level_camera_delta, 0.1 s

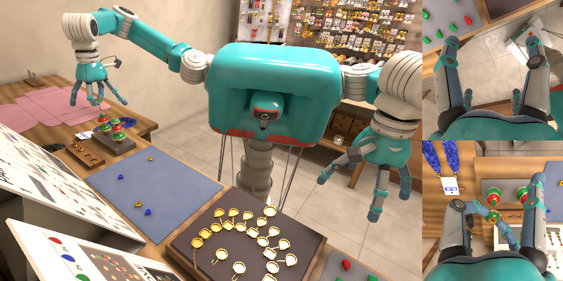R -341 303 689, 0 100 -1, 9 -1 -100, 20, tips 0 -17 110, 80 0 121, 0 16 110, -76 0 122. L 302 310 343, 0 100 0, -97 0 25, 126, tips 0 73 123, 73 0 123, 0 -73 123, -73 0 123. Base. Camera 431, 2 53 85, 100 -3 0

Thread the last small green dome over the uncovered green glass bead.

R500505500500500500485t500504498i504500498m500495497r500500500 L500500500 B500500500
